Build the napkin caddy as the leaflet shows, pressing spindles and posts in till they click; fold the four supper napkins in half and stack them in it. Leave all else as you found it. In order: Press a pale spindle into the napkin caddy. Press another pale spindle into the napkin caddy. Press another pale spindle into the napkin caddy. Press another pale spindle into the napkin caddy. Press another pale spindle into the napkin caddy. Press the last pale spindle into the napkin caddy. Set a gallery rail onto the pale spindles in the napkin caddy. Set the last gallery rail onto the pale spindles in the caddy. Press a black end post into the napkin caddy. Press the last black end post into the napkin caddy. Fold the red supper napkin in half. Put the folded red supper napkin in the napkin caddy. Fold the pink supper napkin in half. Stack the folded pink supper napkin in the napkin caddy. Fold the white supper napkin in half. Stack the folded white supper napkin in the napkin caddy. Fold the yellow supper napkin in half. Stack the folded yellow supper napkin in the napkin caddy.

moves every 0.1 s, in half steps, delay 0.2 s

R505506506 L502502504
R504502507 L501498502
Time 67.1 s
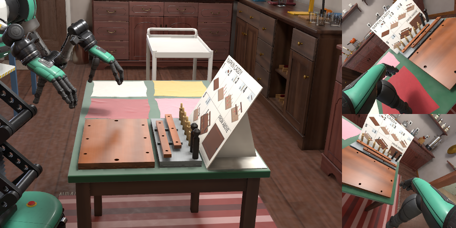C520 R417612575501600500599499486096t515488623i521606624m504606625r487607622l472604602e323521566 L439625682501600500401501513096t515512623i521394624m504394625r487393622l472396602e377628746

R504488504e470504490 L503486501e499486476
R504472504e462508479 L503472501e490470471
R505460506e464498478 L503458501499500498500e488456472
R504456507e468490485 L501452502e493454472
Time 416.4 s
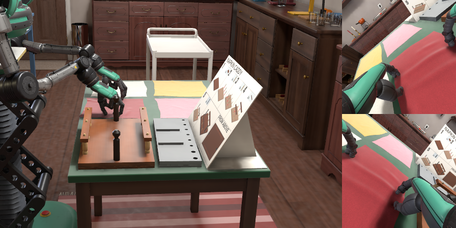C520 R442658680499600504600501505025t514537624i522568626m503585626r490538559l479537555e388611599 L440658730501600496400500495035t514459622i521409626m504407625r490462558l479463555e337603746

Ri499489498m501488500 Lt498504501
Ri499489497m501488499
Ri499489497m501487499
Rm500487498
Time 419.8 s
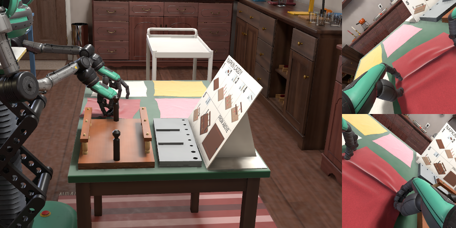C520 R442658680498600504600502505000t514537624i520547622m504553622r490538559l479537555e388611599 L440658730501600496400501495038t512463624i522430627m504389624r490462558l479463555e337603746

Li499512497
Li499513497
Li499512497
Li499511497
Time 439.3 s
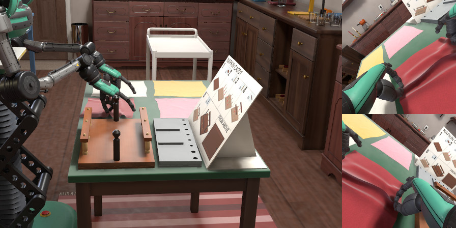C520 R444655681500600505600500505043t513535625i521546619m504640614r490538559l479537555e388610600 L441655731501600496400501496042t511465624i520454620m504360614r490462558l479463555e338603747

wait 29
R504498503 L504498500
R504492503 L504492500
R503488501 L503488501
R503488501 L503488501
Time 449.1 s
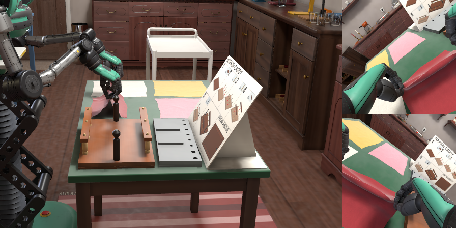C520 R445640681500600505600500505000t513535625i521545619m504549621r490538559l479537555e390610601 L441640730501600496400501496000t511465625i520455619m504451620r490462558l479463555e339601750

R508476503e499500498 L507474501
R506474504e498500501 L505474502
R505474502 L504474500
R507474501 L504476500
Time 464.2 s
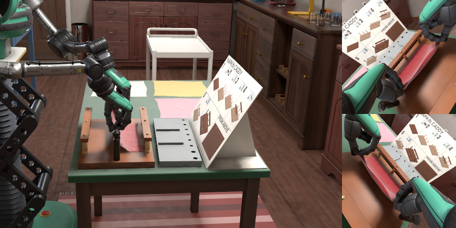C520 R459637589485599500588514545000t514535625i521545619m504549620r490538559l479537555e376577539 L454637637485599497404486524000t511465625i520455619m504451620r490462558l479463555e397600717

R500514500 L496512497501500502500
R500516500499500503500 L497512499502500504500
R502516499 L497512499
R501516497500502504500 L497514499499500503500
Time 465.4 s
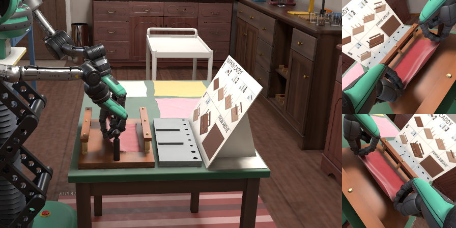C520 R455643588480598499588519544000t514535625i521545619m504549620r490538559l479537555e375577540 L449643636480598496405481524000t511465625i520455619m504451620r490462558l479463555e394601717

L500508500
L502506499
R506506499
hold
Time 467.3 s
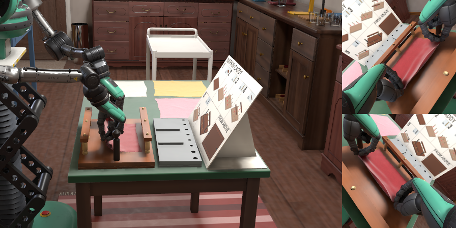C520 R453645588478598499588520544000t514535625i521545619m504549620r490538559l479537555e374578540 L447645636479598496405480524000t511465625i520455619m504451620r490462558l479463555e393602717

R499516498501500502500 L496514497
R499516498 L496514497
R501516497499502503500 L497514499
R501516497 L497514499501500502500
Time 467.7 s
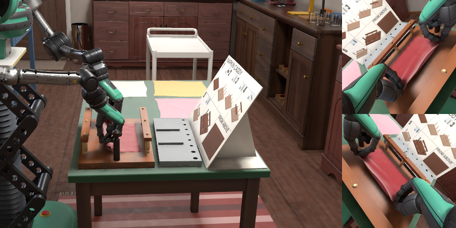C520 R451647588477597499587521544000t514535625i521545619m504549620r490538559l479537555e374578540 L446647636478597495405479524000t511465625i520455619m504451620r490462558l479463555e392603717

R501516497 L497514499
R501516497 L499514498
R502516499500500500500 L499514498
R502514499 L499512498
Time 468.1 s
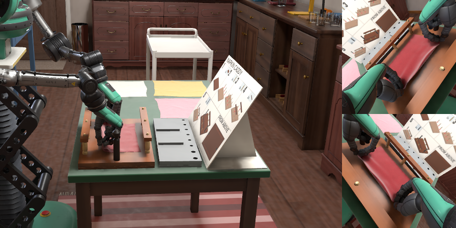C520 R450649587477597499587521544000t514535625i521545619m504549620r490538559l479537555e373578540 L445649636477597496405479523000t511465625i520455619m504451620r490462558l479463555e391603717

R504512498 L499510498
R504510498 L502510499
hold
hold
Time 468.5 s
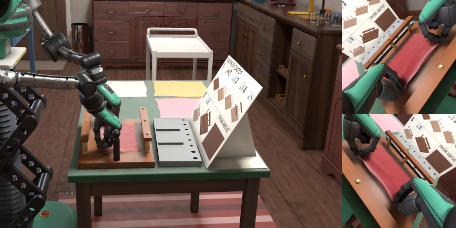C520 R450651587477597499587521544000t514535625i521545619m504549620r490538559l479537555e373579540 L444651635477597496405479523000t511465625i520455619m504451620r490462558l479463555e391604717

hold
Lt500506499i500494504m500493505
hold
Li501493504
Li501494503
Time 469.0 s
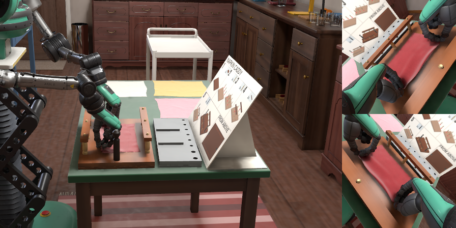C520 R449651587477597499587521544000t514535625i521545619m504549620r490538559l479537555e372579540 L444651635477597496405479523002t511468624i520452621m504448623r490462558l479463555e391604717

hold
hold
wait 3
Rt499493500i500506504m500507505
hold
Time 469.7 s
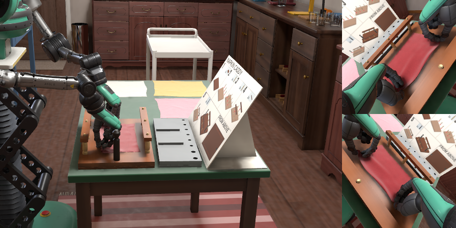C520 R449651587477597499587521544000t514535625i521545619m504549620r490538559l479537555e372579540 L444651635477597496405479523011t511471624i521445625m504445625r490462558l479463555e391604717

Ri500506504
Ri500505503
Ri500505502
hold
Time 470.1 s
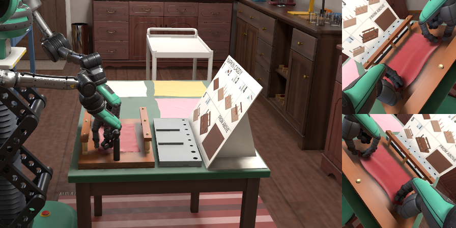C520 R449651587477597499587521544010t513528625i521552624m504555625r490538559l479537555e372579540 L444651635477597496405479523011t511471624i521445625m504445625r490462558l479463555e391604717

hold
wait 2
R506502499 L502500499
R506498499 L502496499
R506494499 L503492501502502499500
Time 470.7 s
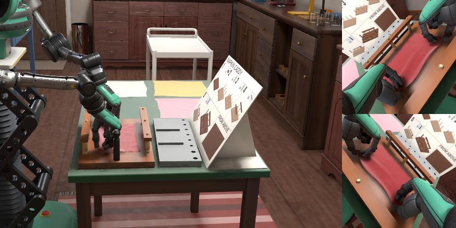C520 R449651587477597499587521544012t513528625i521556625m504556625r490538559l479537555e372579540 L444651635477597496405479523011t511471624i521445625m504445625r490462558l479463555e391604717

R506490499 L503488501
R506492499 L502488499e496502513
R507498501 L502496499500500500500e495502512
hold
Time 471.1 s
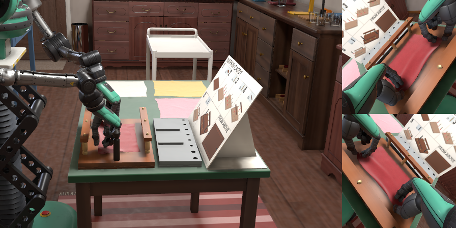C520 R449648587477597499587521544012t513528625i521556625m504556625r490538559l479537555e372577539 L444648636477597496405479524011t511471624i521445625m504445625r490462558l479463555e391603717

hold
R507494501e472476485 L504490500500500500500
R507478501501502497500e469470482 L504474500499500498500
R509464500500500496500e466460477 L504460500500500496500
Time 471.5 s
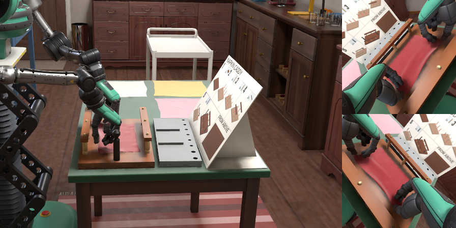C520 R449647588477597499587521544012t513528625i521556625m504556625r490538559l479537555e373577539 L444647636478597496405479524011t511471624i521445625m504445625r490462558l479463555e392603718

R509452504500500496500e467460479 L504450500502500495500
R510440506502500495500e464464482 L506438499502500495500
R511434508502500495500e461468484 L506432499502502495500
R510434511502500495500e461476489 L507432501502502495500
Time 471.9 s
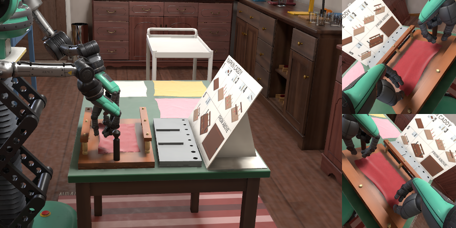C520 R450638588480598499588519544012t513528625i521556625m504556625r490538559l479537555e371573537 L444638636481598496404482524011t511471624i521445625m504445625r490462558l479463555e393602718

R513440516502500495500e463486494 L508438507500500496500
R518460536503502496500e482500500 L513456525500498496500
R526478556503504496500e503512505 L521476545500496496500
R533492569501506497500e517518507 L525492559501494497500
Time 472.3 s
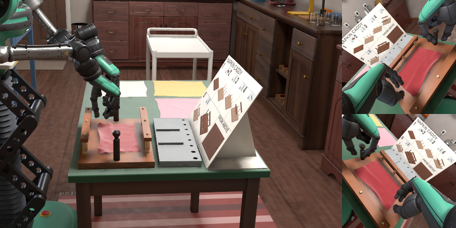C520 R451622589485599500589513543012t513528625i521556625m504556625r490538559l479537555e372564533 L445622637486599496404487524011t511471624i521445625m504445625r490462558l479463555e397599720

R535498570501508497500e522518509 L525498563502492499500
R533500570501508497500e523528515 L525502566502492499500
R532502571501508497500e521540523 L525502568501494497500
R529502570501508497500e521542528 L526500570501494497500
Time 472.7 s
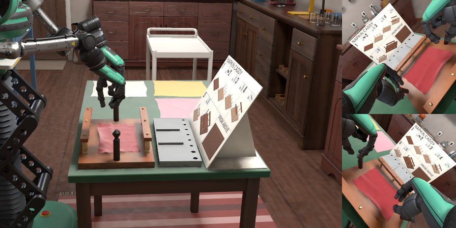C520 R455619601487599500591512539012t513528625i521556625m504556625r490538559l479537555e381571537 L450619650488599496402489519011t511471624i521445625m504445625r490462558l479463555e395599729

R526502570501508497500e522538529 L527500571501492497500
R526502570501508497500 L527502571501492497500
R529498570500508496500 L529500570501492497500
R529498570500508496500 L529500570501492497500
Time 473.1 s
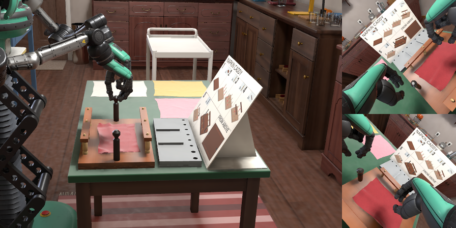C520 R459619615488599501593511535012t513528625i521556625m504556625r490538559l479537555e388582546 L454619664490599496401491514011t511471624i521445625m504445625r490462558l479463555e393598736

R529500570501508497500 L527500571501492497500
R529500570501508497500 L527500571501492497500
R527500571500508496500 L527500571501492497500
R529506570500506496500 L528506569501494497500
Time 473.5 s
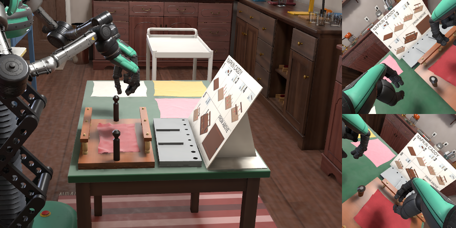C520 R465618632491600502595508529012t513528625i521556625m504556625r490538559l479537555e400592562 L460618681493600496400493507011t511471624i521445625m504445625r490462558l479463555e388595747

R530512568501506497500 L530514568501494497500
R531520565501508497500 L531524565500492500500
R533528564 L533530564500492500500
R534534563500506500500 L534532563500494500500
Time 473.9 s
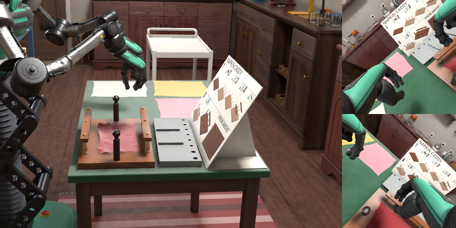C520 R470619645493600503597506524012t513528625i521556625m504556625r490538559l479537555e406595572 L465619694495600496400495503011t511471624i521445625m504445625r490462558l479463555e385594752

R534534563500506500500 L534534563500494500500
R534534563501506497500 L534534563500492500500e473486531
R534534563501506497500 L534534563500492500500
R534534563500506500500 L533534564502492499500
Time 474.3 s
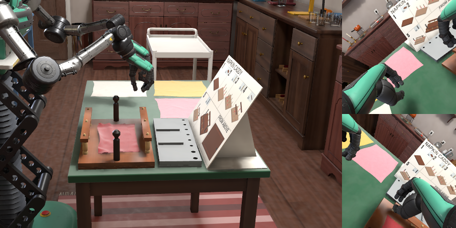C520 R477625660493600503598506519012t513528625i521556625m504556625r490538559l479537555e412597589 L472626709495600495400495497011t511471624i521445625m504445625r490462558l479463555e383591757

R534534563500506500500 L533534564500494500500
R534534563501506497500 L534534563500494500500
R535536561501506497500 L535536561499492498500
R531548547500506500500 L531546547499494498500
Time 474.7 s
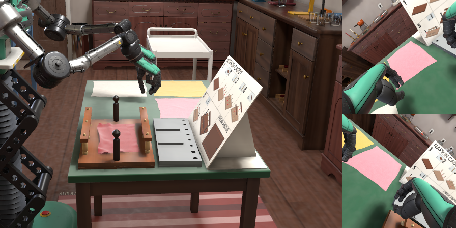C520 R483631672493600503599507515012t513528625i521556625m504556625r490538559l479537555e415596600 L477631721494600495400494493011t511471624i521445625m504445625r490462558l479463555e383590758

R528560533 L524558535
R523564520 L520566521502498499500
R520564512501500497500 L518566513
R516556510e489512492 L514554506
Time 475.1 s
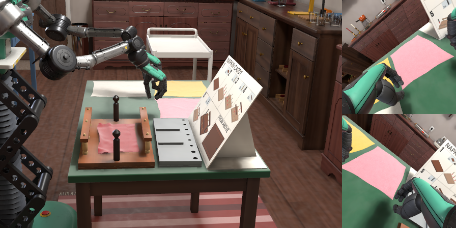C520 R488642683493600503599507511012t513528625i521556625m504556625r490538559l479537555e417593614 L483642732495600494401494489011t511471624i521445625m504445625r490462558l479463555e384591756

R513544509 L511540508
R512528505 L507526505
hold
hold
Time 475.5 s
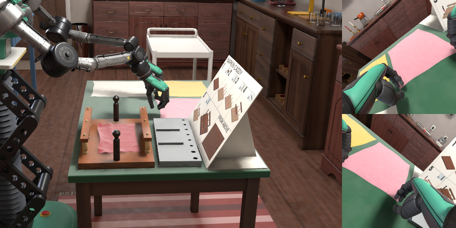C520 R490652684494600504599506511012t513528625i521556625m504556625r490538559l479537555e417592617 L485652733495600495401495489011t511471624i521445625m504445625r490462558l479463555e386593753

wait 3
L506506504
R508506503
L506506504
hold
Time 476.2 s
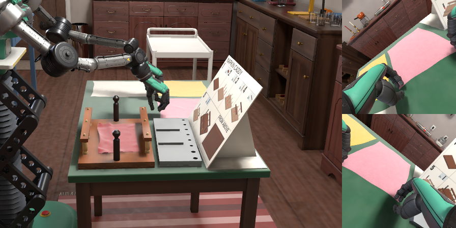C520 R490652684494600504599505511012t513528625i521556625m504556625r490538559l479537555e417592617 L485652733495600495401495489011t511471624i521445625m504445625r490462558l479463555e385593753

hold
Lt501495500i500496500m500495500
Lt501491500i499493500m500492499
Li499493500m500491500
Li499492500m500484505
Li500491500m500485504
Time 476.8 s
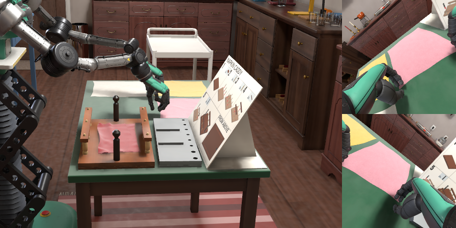C520 R490652684494600504599505511012t513528625i521556625m504556625r490538559l479537555e417592617 L485652734496600495401495489011t512467624i521442625m504440625r490462558l479463555e385593753

Li500490500m500484503
Li501489501m500484502
Li501488500m500483501
Lm500483500
